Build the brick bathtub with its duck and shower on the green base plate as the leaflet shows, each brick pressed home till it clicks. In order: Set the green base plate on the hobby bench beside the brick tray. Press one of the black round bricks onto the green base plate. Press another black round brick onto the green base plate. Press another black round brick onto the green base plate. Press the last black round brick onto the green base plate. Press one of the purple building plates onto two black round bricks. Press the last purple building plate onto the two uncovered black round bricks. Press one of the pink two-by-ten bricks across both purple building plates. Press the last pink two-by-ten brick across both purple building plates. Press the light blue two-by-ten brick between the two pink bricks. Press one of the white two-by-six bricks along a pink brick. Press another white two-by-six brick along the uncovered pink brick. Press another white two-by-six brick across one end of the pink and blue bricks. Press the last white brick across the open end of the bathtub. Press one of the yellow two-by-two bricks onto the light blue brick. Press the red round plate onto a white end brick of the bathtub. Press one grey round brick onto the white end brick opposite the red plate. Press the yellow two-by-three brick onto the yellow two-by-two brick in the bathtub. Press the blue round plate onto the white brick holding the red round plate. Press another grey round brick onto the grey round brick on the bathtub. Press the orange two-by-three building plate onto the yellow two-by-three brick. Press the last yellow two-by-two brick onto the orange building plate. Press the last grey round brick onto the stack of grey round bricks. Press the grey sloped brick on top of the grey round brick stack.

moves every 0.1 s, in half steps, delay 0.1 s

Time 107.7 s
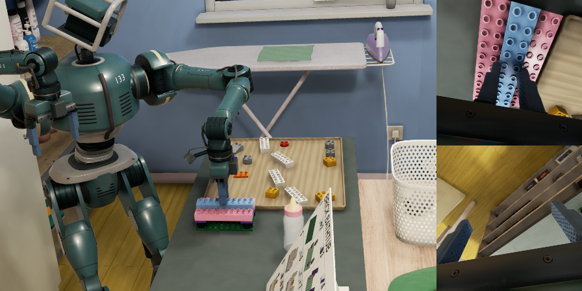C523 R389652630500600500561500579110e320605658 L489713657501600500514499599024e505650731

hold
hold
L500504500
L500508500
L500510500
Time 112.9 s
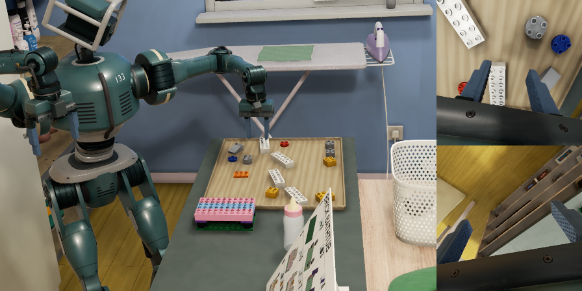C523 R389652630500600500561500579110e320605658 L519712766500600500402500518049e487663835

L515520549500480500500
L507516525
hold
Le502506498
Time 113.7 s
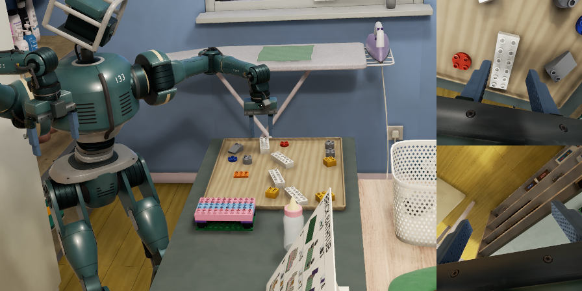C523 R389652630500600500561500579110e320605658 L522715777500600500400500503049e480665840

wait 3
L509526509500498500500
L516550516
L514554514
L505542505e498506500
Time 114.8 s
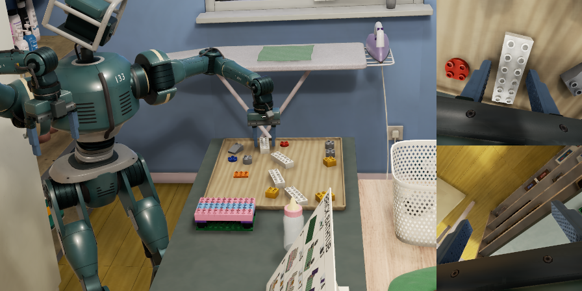C523 R389652630500600500561500579110e320605658 L525726779500600500400500502049e479665840

hold
hold
hold
hold
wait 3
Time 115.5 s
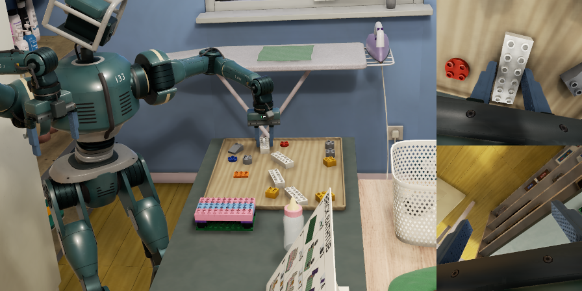C523 R389652630500600500561500579110e320605658 L525726779500600500400500502031e479665840

hold
hold
L500478498
L497454492500498500500
L490446473502490500500
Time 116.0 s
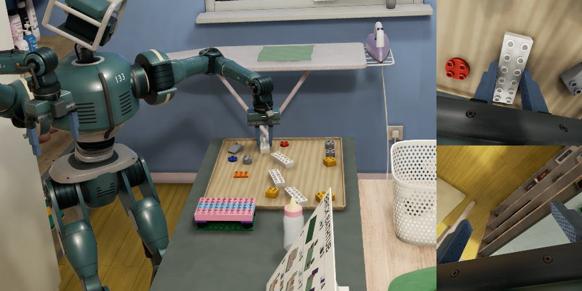C523 R389652630500600500561500579110e320605658 L525725779500600500400500502030e479665840

L485450446502480500500e536496479
L476466410500466500500e559494460
L468482383500458500500e579488441
L463492372500454500500
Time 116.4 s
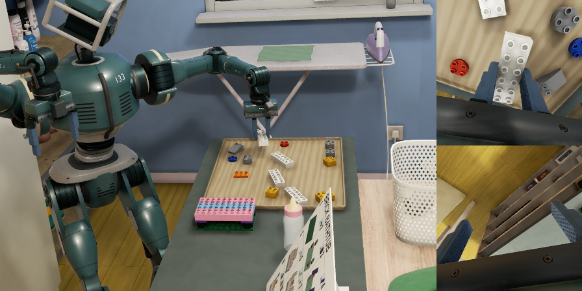C523 R389652630500600500561500579110e320605658 L521715768501600500401501488030e486663836

L461492370500452500500
L461492372498452500500
L463494372498452500500
L465494372498450500500
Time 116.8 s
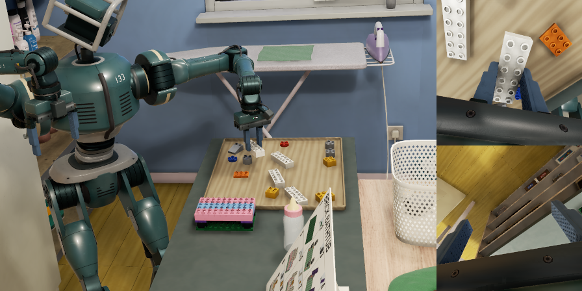C523 R389652630500600500561500579110e320605658 L513713741501600500410501456030e505657816

L463492370498452500500
L463492370498452500500e537464366
L463492372500452500500
L465490372500452498500
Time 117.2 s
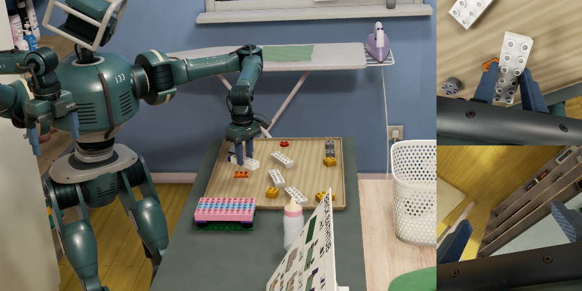C523 R389652630500600500561500579110e320605658 L505712714500600500431500428030e516650789

L463492370498452498500
L463492370498452500500
L463494376498454500500
L470496393500460498500
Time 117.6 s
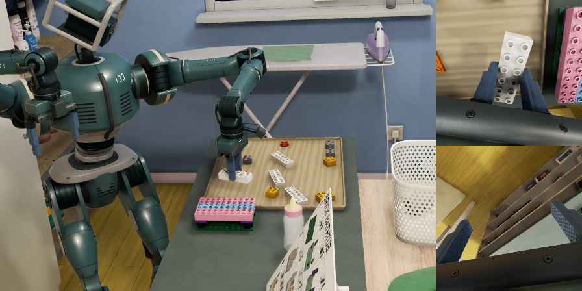C523 R389652630500600500561500579110e320605658 L497710687501600500460500409030e516646759

L477500416500468498500
L484508440498478500500
L491516459498486500500
L495512480500492500500
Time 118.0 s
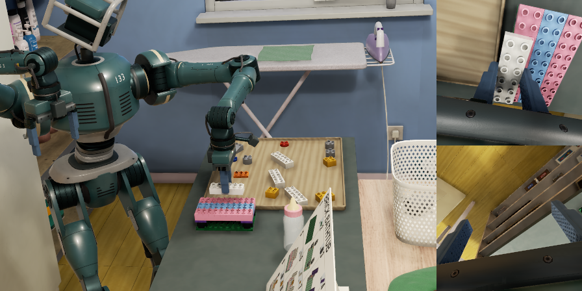C523 R389652630500600500561500579110e320605658 L491710668501600500482500402030e510646741

L499504494
L500500500
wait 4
L500500502
hold
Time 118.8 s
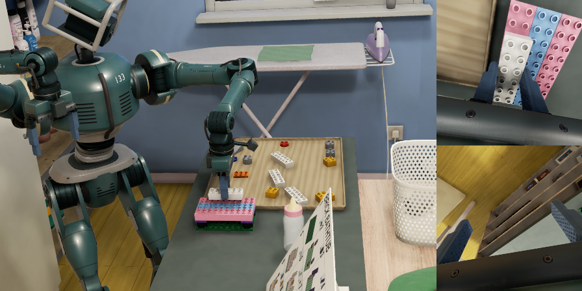C523 R389652630500600500561500579110e320605658 L490712665501600500486500401030e509647738

hold
hold
L502502500498500498500
L504506501
L504510501
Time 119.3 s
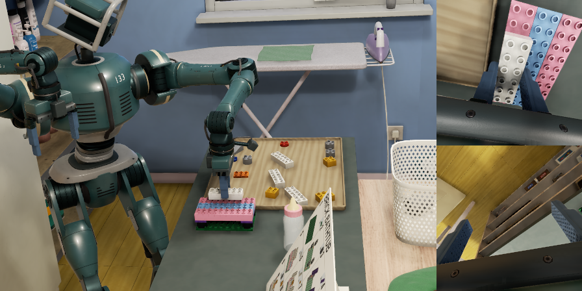C523 R389652630500600500561500579110e320605658 L490712665501600499486500401030e509647739

L502512502
L500522502
L501532504502500500500e500510498
L501542506504500499500e497508492
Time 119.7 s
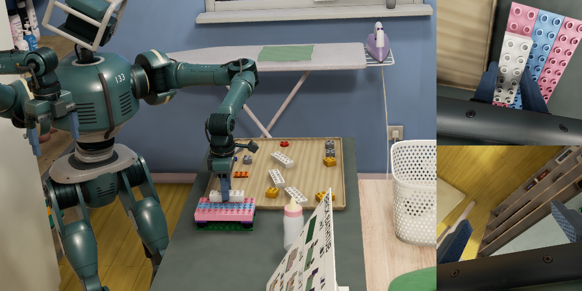C523 R389652630500600500561500579110e320605658 L491714666501600499486499401030e509648739

L503550508e499514496
L503554508506500499500
L503558508
hold
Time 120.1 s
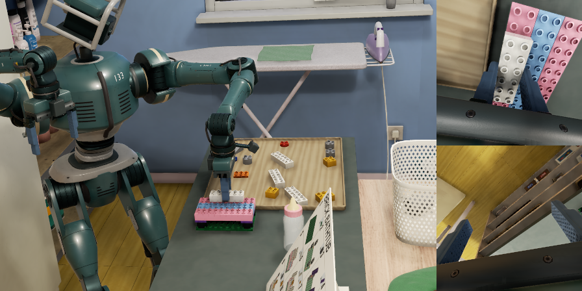C523 R388651631500600500561500579110e320604658 L491714666501600498486498401030e509647739

hold
hold
L503530504504500499500
L502504502500500500500
L500498500
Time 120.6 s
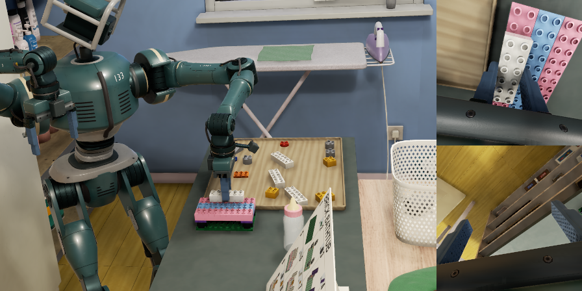C523 R388652631500600500561500579110e320605658 L491714666501600499486499401030e509647739

hold
hold
L500504500
L500518502502500500500
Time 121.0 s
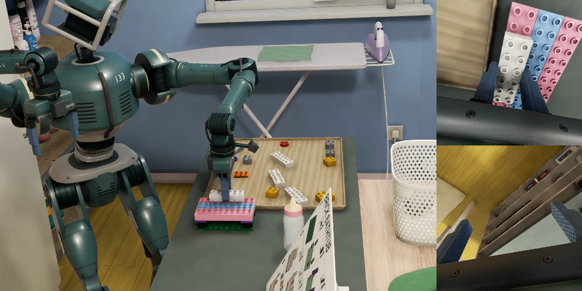C523 R389652630500600500561500579110e320604658 L491714666501600499486499401030e509647739

L501532504
L501542506504500499500
L501550508506500499500
L501554508
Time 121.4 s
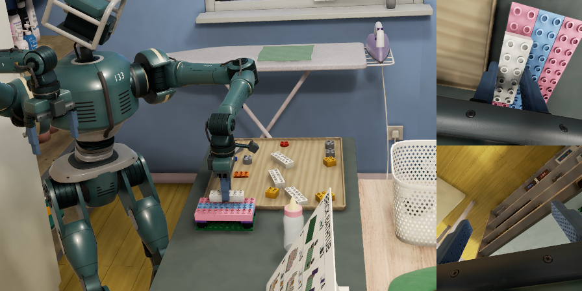C523 R389651631500600500561500579110e320604658 L491714666501600498486498401030e509647739

L501558510
hold
hold
L501528504504500499500
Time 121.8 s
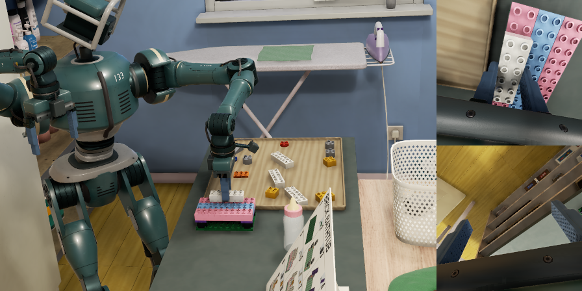C523 R388651631500600500561500579110e320604658 L491714666501600498486498401030e509648739

L500504502502500500500
L500498500
L500496500
L498498498
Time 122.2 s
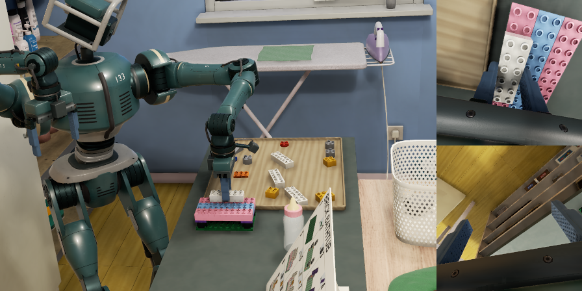C523 R389652630500600500561500579110e320605658 L491714666501600499486499401030e509647739

L498502498
hold
hold
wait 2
L502502498
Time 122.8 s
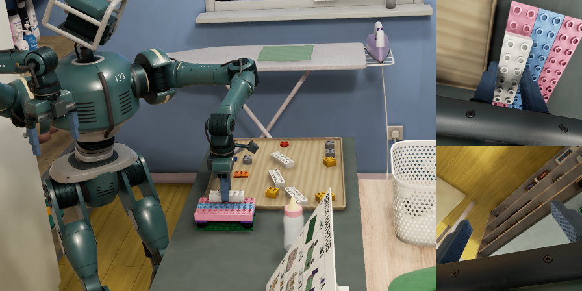C523 R389652630500600500561500579110e320604658 L491714666501600499486499401030e509647739

hold
L502500500
L500500502
hold
L500500502
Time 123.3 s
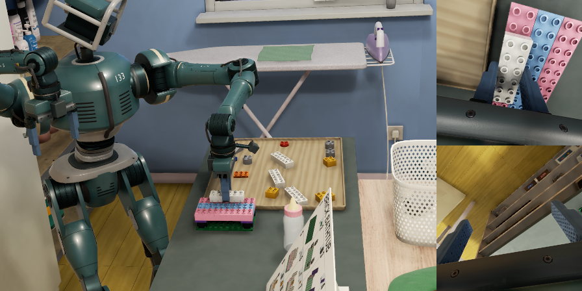C523 R389652630500600500561500579110e320604658 L491714665501600499486499401030e509647739

L500502502
L498502502
L498502500
hold
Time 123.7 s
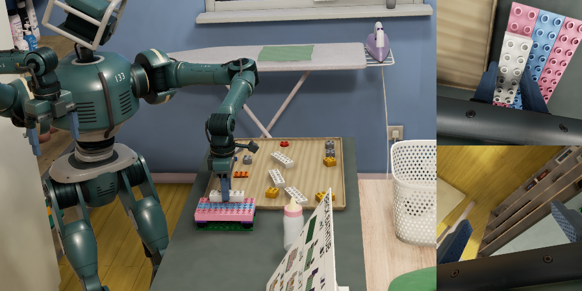C523 R389652630500600500561500579110e320604658 L491714666501600499486499401030e509647739

L500502498
L500506498
L502518502
L503530504502500502500
L503540506504500501500
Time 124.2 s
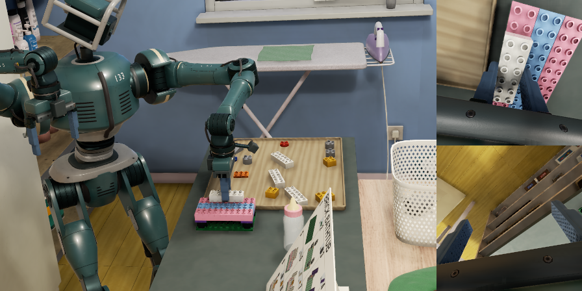C523 R389651630500600500561500579110e320604658 L491714666501600498486498401030e509648739

L503548508508500501500
L503554508
L503556510
L503558510
hold
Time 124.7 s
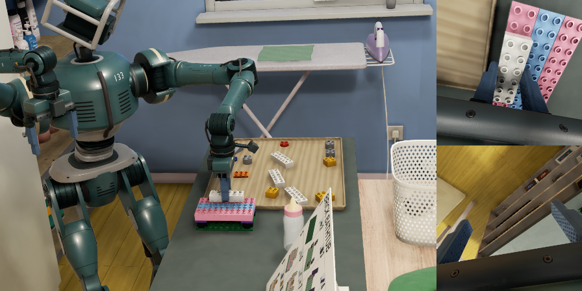C523 R388651631500600500561500579110e320604658 L491714666501600498486498401030e509648739

hold
L503528504506500499500
L502504502504502499500
L500498500502502500500
L500496500
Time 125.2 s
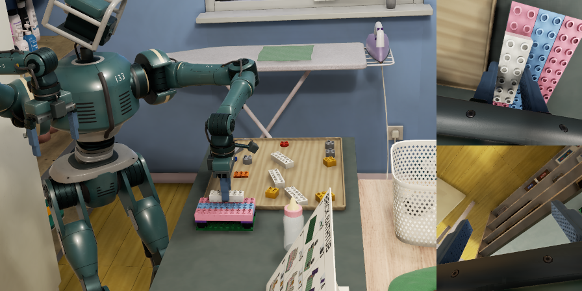C523 R389652630500600500561500579110e320605658 L491714666501600499485499401030e509648739

L500498498
L500502498
hold
L498502500
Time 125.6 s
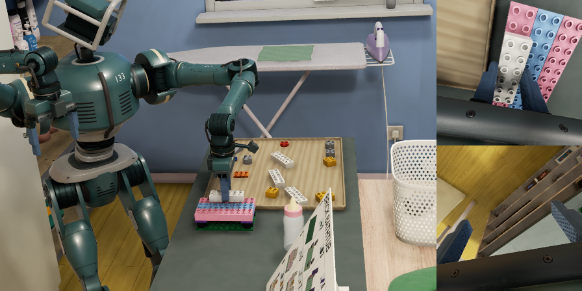C523 R389652630500600500561500579110e320604658 L491714665501600499485499401030e509648739

hold
L500502498
L502502498
hold
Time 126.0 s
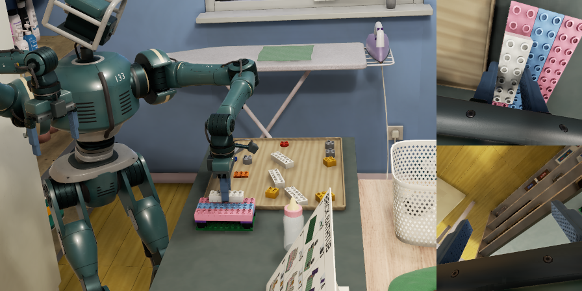C523 R389652630500600500561500579110e320604658 L491714665501600499485499401030e509648739

L504500501
hold
L503500504
hold
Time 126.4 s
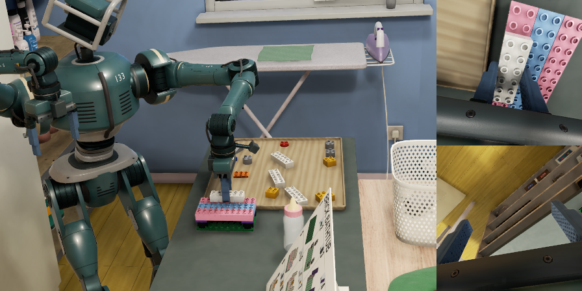C523 R389652630500600500561500579110e320604658 L491714665501600499485499401030e509648739

L498500502
L496500501
hold
L498500498
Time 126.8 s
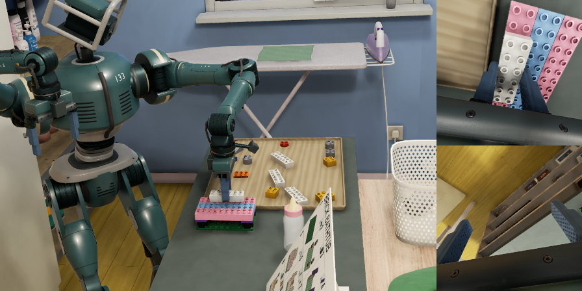C523 R389652630500600500561500579110e320604658 L491714666501600499485499401030e509648739

L500502498
L502504498
L502516502502500500500
L503530504e497504494
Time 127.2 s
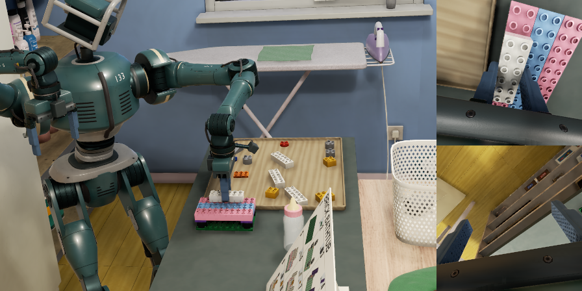C523 R389652630500600500561500579110e320604658 L491714666501600499485499401030e509648739

L503540506504500499500e497508494
L503548508
L503552508506500501500
L503550510
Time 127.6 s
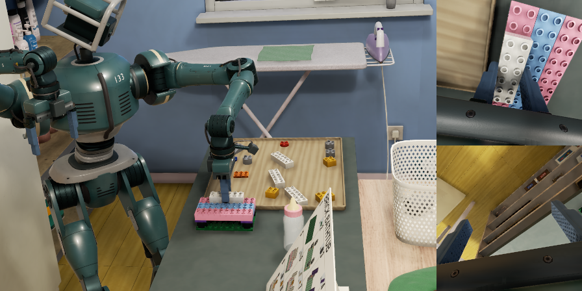C523 R388651631500600500561500579110e320605658 L491715666501600499485499401030e509647738

hold
hold
L501526506504500501500
L500506502500500500500
L500500500
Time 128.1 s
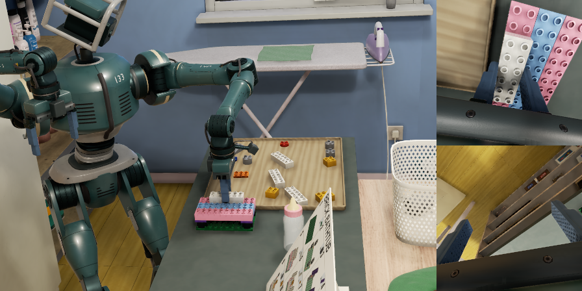C523 R389652630500600500561500579110e320605658 L491715666501600499485499401030e509647739

L500500500500500500511
hold
hold
hold
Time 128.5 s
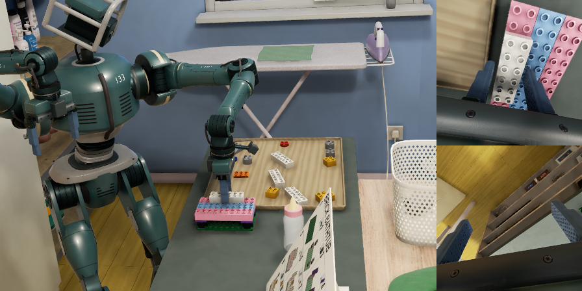C523 R389652630500600500561500579110e320605658 L491715666501600499485499401041e509647739

L500496502
L500474502
L505450505500502500500
L518446530500510500500
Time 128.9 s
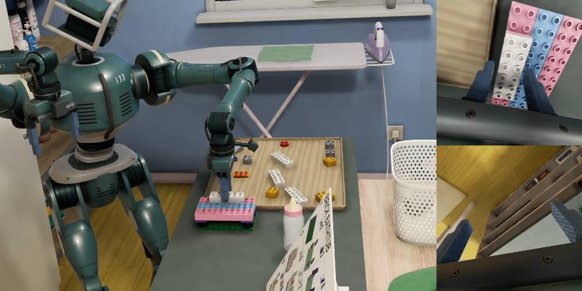C523 R389652630500600500561500579110e320605658 L491711666501600498485499401041e509646739

L534460562500520502509
L551484592500530502500
L561504609500536500500
L564516615502538500500
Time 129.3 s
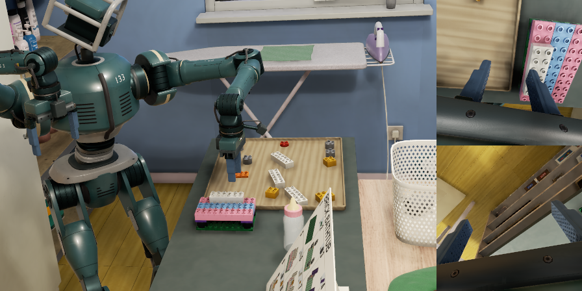C523 R389652630500600500561500579110e320605658 L499705680501600498469499405050e514644752

L564518615502540502500
L564518615502540502500e504514621
L564516617500538500500
L564516615500538500500
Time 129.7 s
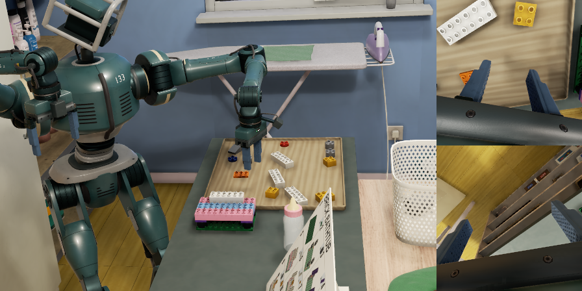C523 R389652630500600500561500579110e320605658 L513708704500600499443499418050e517647778

L564516615502540500500
L564516615502540500500
L563516613502538500500
L556516602502534500500
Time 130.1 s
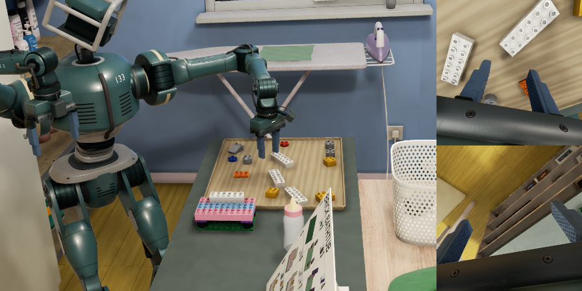C523 R389652630500600500561500579110e320605658 L527711729500600499423499437050e513653801

L548516584500530500500
L537520564500524500500
L524524543502516500500
L513518522
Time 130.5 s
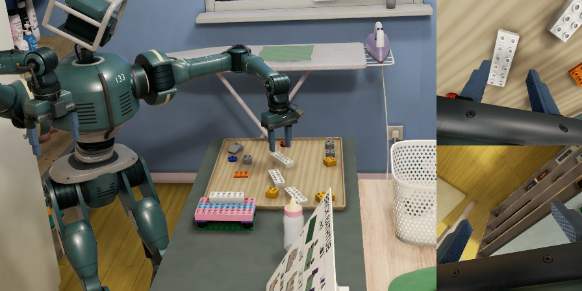C523 R389652630500600500561500579110e320605658 L536715745499600499412499453050e506656814

hold
hold
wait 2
L500516498
L500534498500502498500
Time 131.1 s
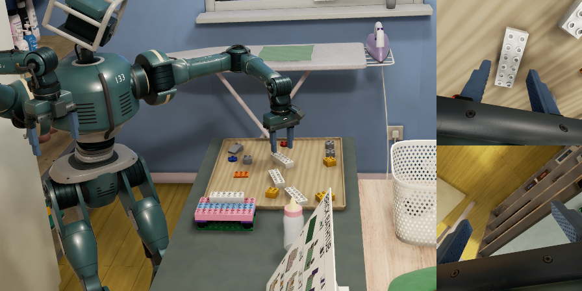C523 R389652630500600500561500579110e320605658 L537717747500600500411500455050e506657816

L500546500
L500546500
L500530500
hold
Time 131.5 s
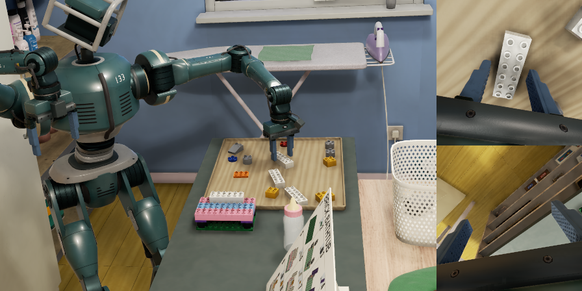C523 R389652630500600500561500579110e320605658 L537725747500600500410500456050e506657815

hold
L500498500500500500469
hold
L500500500
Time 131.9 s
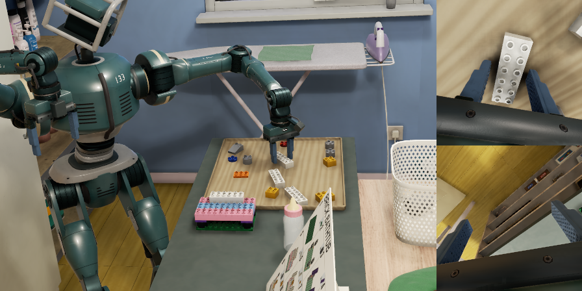C523 R389652630500600500561500579110e320605658 L537726747500600500410500456046e506657814

hold
hold
hold
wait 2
L495482493500496500500
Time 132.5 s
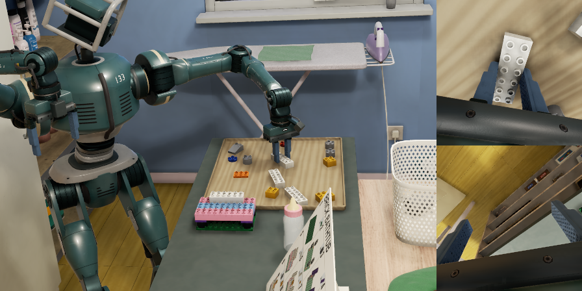C523 R389652630500600500561500579110e320605658 L537726747500600500410500456030e506657814

L489466479500494500500
L480460458500488500500
L472462439500484500500
L461464418500478500500
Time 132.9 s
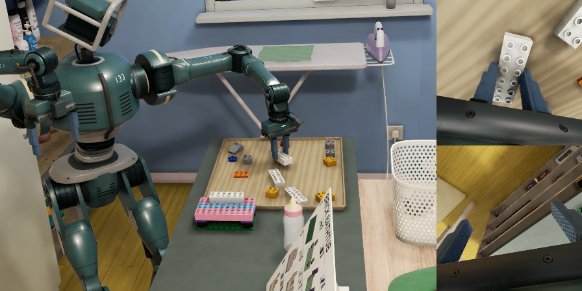C523 R389652630500600500561500579110e320605658 L535721742500600500413500451030e507656813

L452464399500472500500e532478423
L447466392500470500500e533474411
L447466392500468500500e528472408
L448468394500468500500e521472402
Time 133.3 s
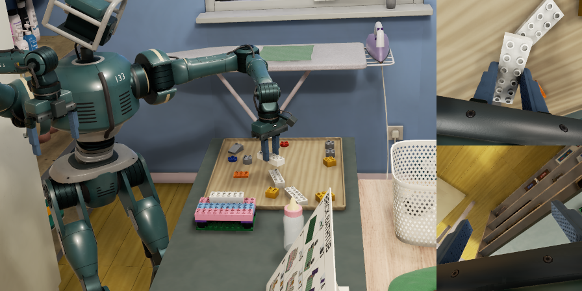C523 R389652630500600500561500579110e320605658 L525713723501600500423501436030e514652797

L447468392498470500500e514470395
L447472390498470500500
L447474390498468500500
L447478390500468500500
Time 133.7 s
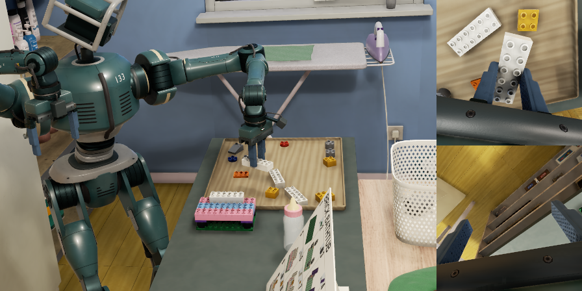C523 R389652630500600500561500579110e320605658 L514707700501600500439500420030e517646776

L447480390500468500500
L445484390500468500500
L447490390498468500500
L447500388498470500500e453492389
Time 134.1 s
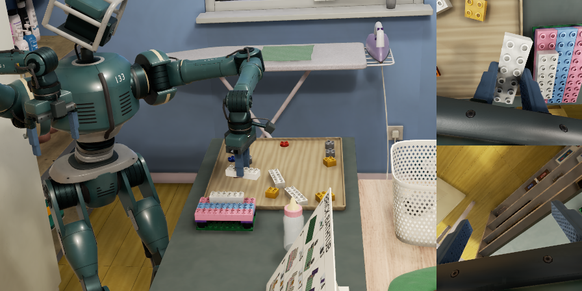C523 R389652630500600500561500579110e320605658 L502703677500600501460501408030e514643752

L449512392498470498500
L458524413498476498500
L470534437498482500500
L483540462500488500500
